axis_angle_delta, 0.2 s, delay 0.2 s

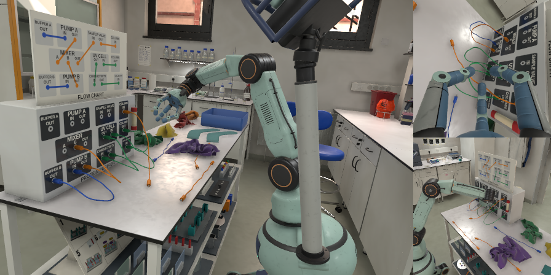R 502 -71 238, 34 69 -64, 93 -14 35, 32, tips 0 -24 146, 21 12 146, -21 12 146. Base. Camera 10 928 455, 27 -93 -25, -95 -29 8

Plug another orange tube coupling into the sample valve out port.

position: -2.6 3.7 -3.1; rotation: -0.39 -0.02 0.92 27.4; gripper: 3.2; index: 0.0 0.0 0.0; middle: 0.0 0.0 0.0
base: 0.0 0.0 0.0
